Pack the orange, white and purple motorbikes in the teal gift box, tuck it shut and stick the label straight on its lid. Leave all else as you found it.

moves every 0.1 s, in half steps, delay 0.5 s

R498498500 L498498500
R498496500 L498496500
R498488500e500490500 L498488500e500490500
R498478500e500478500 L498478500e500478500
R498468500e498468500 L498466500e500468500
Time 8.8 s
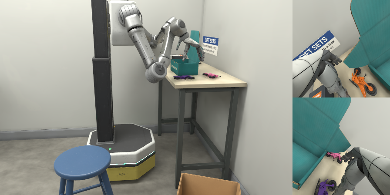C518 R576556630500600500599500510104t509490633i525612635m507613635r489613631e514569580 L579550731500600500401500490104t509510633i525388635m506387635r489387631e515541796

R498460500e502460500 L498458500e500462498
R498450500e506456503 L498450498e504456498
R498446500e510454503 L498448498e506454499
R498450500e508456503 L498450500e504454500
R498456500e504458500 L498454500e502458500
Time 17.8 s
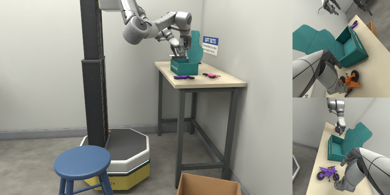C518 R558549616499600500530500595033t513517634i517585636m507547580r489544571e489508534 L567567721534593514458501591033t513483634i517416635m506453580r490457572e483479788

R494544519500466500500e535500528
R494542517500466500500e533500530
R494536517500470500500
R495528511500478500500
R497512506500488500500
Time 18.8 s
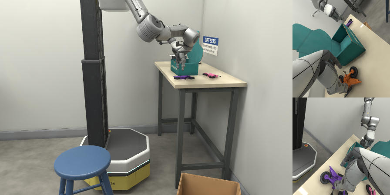C518 R556570626500600500473500596033t513517634i517585636m507547580r489544571e504507544 L569570722535593514462500592033t513483634i517416635m506453580r490457572e486479787

R498498498 L496498496
hold
R496498498
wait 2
R504520498 L511516505
R508542501500502500500 L523536511
R508548501500504498500 L521544510
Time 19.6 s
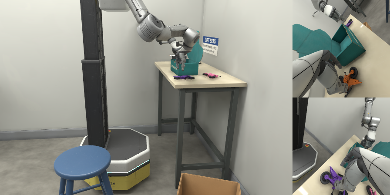C518 R556570626500600500473500596033t513517634i517585636m507547580r489544571e504507543 L569570722535593514462500592033t513483634i517416635m506453580r490457572e486479787

R504544500 L515542508
R498538498 L506540503
R496532498 L498534500500500500500
R496520500 L496520498
L498506500
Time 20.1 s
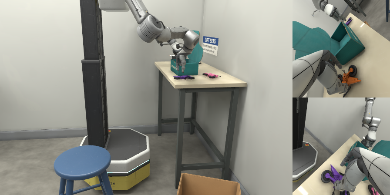C518 R557574626499600500474500597033t513517634i517585636m507547580r489544571e504508545 L571574723535593514462500592033t513483634i517416635m506453580r490457572e488481785

hold
hold
R498500498t500502500i499498500 L498498498t500498500i499501500
R498502498t501506500i500495500 L498500498t501494500i500505500
R498502498t501509500i500492500 L498502498t502491500i500508500
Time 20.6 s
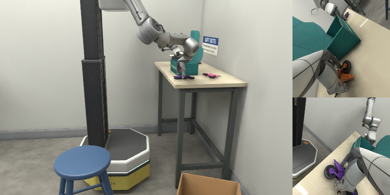C518 R558584627500600500475500597033t513517634i517585636m507547580r489544571e503510549 L573584725534593514462500592033t513483634i517416635m506453580r490457572e490486781

R500504498t502510501i500489500 L498502498t502490500i500510500
Rt500501500i500496500m500500499 L498502498t500499500i500502500r500500499
R500506496t500505498i501491498m500500498r500500498 Lt500495499i501508498m500500498r500500498
Rt501512497i502485497m500500496r500500497 L500502500500500500500t500488497i502514496m500500496r500500497
R498498496t501515497i502482496r500500497 L498496500t501485497i502516497r500500497
R498470496t501515497i502482496m500500497r500500497 L490468497t501484497i502516497m500500497r500500497
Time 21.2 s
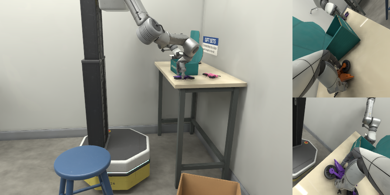C518 R558584627500600500475500597026t514522634i516582636m507547580r489544571e503510549 L574585725534593514462500592025t514478634i517420635m506453580r490457572e490487781

R498438496500502500500t501516496m500500497r500500497 L481438494500498500500t501484497m500500497r500500497
R501438492500512500500t501517496m500500497r500500497 L468430496500490500500t500487497i501512497m500500497r500500497
R503458488500524500500t501517496m500500497r500501497 L458440499500480500500t501485497i502514497m500500497r500500497
R510472485500532500500t501516496m500500497r500501497 L451450504500470500500t501484496i502515496m500500497r500499497
R512480483500534500500t501516496m500500497r500501497 L451456506500466500500t501484496m500500497r500499497
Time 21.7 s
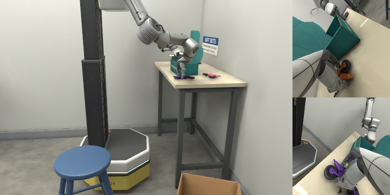C518 R558585627500600500475500597020t515526634i517577635m507547577r489544568e503510549 L573585725535593514462500592021t514475634i517424635m506453577r490457569e489487781

R512484483500536500500t501516496m500500497r500501497 L456458499502464498500t501484496m501500497
R512484483500536500500t501516496m500501497 L461456489502464498500t501484496i501515497m501499497r500499498
R512484481500536498500t501516496r500501499 L467454476500464500500t501484496m500499498
R510484481500536498500t501516496r500501499 L474456465500464500500t501484497m500499499r499499499
R510482483500536500500t501516496 L485460454502462500500t501485497m500499499r499498499
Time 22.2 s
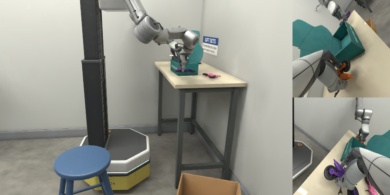C518 R560572624500600500494500600020t515526634i517577635m507547572r489545563e498509542 L563568725531593519446500584020t514475634i517424635m507453572r490456563e472485787

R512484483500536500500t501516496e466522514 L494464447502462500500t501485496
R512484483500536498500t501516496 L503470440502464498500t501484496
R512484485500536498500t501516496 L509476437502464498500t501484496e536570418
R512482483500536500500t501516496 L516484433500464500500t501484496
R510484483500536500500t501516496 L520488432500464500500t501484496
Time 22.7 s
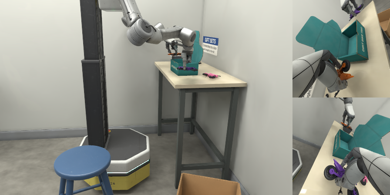C518 R563567620500600500528500596020t515526634i517577635m507548568r489546560e489512542 L554557720523593529421500562021t514475634i516424635m507452568r489454561e461497779

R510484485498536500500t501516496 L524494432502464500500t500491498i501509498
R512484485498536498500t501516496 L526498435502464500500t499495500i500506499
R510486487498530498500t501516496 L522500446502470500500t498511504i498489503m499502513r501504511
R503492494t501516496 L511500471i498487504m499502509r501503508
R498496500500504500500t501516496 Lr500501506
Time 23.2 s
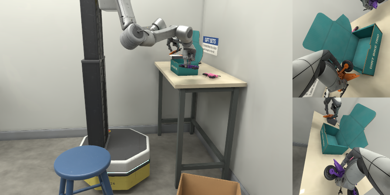C518 R567563615500600501559500581020t515526634i517577635m507548568r489546560e480518547 L556550704512593535405501531002t517463631i518437632m507451568r489453560e469515756

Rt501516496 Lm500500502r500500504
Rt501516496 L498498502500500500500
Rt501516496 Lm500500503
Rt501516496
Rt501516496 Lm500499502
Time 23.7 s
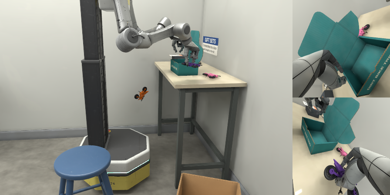C518 R570560612500600500577499564020t515526634i517577635m507548568r489546560e476521552 L561550692503593538400500508008t516467633i517431635m507454576r489456568e477522738

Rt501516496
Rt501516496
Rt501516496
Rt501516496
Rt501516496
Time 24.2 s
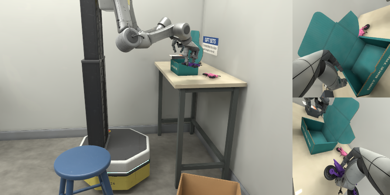C518 R569560612500600501577500564020t515526634i517577635m507548568r489546560e476521552 L561550692503593538400500508013t515470634i516428636m507454579r489456572e477522738

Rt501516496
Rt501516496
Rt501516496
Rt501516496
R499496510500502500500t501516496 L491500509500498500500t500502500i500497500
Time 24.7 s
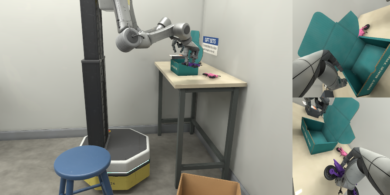C518 R569560612500600500577500564020t515526634i517577635m507548568r489546560e476521552 L561550692503593538400500508013t515470634i516428636m507453580r489456572e477522738

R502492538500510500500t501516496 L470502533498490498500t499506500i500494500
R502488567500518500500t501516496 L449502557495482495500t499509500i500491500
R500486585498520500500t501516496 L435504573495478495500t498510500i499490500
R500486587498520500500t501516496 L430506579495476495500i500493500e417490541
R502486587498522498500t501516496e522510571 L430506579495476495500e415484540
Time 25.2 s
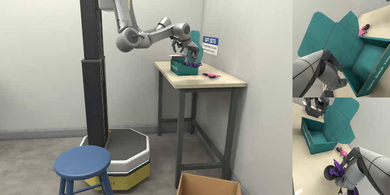C518 R569560612500600500577500564020t515526634i517577635m507548568r489546560e476521552 L561550692503593538400500508014t515470634i516428636m507453580r489456572e476522738

R502486585500522500500t501516496e540498541 L433508577495476495500i500499500e413480536
R502488583500520500500t501516496e556488525 L431512575496474498500t500501500e412476530
R500492583500518500500t501516496e562484517 L431516573496474496500e410472526
R496494584500510498500t501516496e571478512 L429522570495476495500e409468522
R494496584t501516496e575474511 L429528570495476495500e411466518
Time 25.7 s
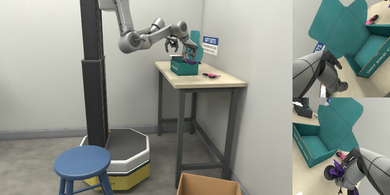C518 R570557631500600500587500550020t515526634i517577635m507548568r489546560e479526572 L546551709500594533401504490031t513482634i516416636m507453580r489456572e455520748

R493498582t501516496e559478529 L430534568496474496500e416464512
R493500582502500500500t501516496e532490554 L430540564496476496500
R492500584t501516496e516496568 L431544560496476496500
R491500581t501516496e512494570 L431548558495476495500
R492500572t501516496e509492561 L433552557495476495500
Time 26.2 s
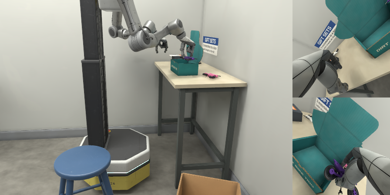C518 R571555655500600499593500536020t515526634i517577635m507548568r489546560e497522578 L527556730496596527406506466032t513483634i516416636m507453580r489456572e429512756

R494500554t501516496 L435554555496476496500
R495500526t501516496 L438558551496476496500
R497498506t501516496 L438564547495476495500
Rt501516496 L441568543495474495500e473496475
Rt502516496 L445574540495474495500e485506472
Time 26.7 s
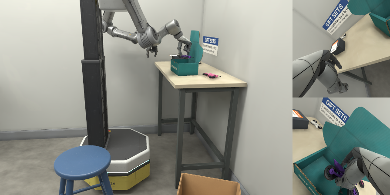C518 R569556678500600499593500536020t515526634i517577635m507548568r489546560e503519594 L509569747495598521417507445032t513483634i516416636m507453580r489456572e409502756

R498498498t502516496 L449578538495472495500e494514469
Rt502516496 L452582535495472495500
Rt502516496 L456586529495472495500
Rt502516496 L459588523495472495500
Rt502516496 L461588522495472495500e526534467
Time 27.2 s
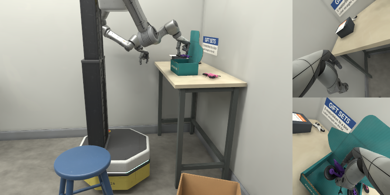C518 R569556683500600500593500536020t515526634i517577635m507548568r489546560e503519598 L492587761495599514432507427032t513483634i516416636m507453580r489456572e400500749

Rt502516496 L461588524495472495500e533534474
Rt502516496 L463590524495472495500e541536475
Rt502516496 L463586520495474495500
Rt502516496 L468570516495478495500
Rt502516496 L476548513496484498500
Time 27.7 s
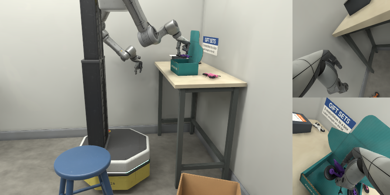C518 R569556683500600500593500536020t515526633i517577635m507548568r489546560e503519598 L480611769496600506454504411032t513483634i516416636m507453580r489456572e403508739

Rt502516496 L487524505
Rt502516496
Rt502516496
Rt502516496
Rt502516496
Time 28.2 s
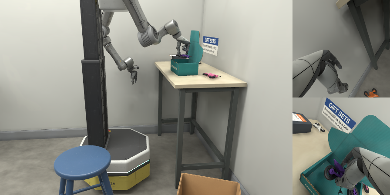C518 R569556683500600500593500536020t515526633i517577635m507548568r489546560e503519598 L472634775500600500476500403032t513483634i516416636m507453580r489456572e414516733

Rt502516496
Rt502516496 L500498502
Rt502516496
Rt502516496 L500498500
Rt502516496
Rt502516496
Rt502516496
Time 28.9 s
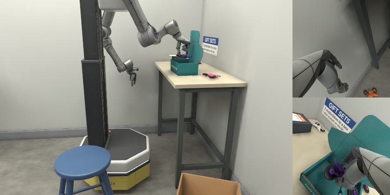C518 R569556683500600500593500536020t515526633i517577635m507548568r489546560e503519598 L471636775500600500478500402032t513483634i516416636m507453580r489456572e415517733

R498520496t502516496
R499552494t502516496
R499574494t502516496
R498580496t502516496
R498576498t502516496e493502505
R498566498t502516496
R498550498t502516496
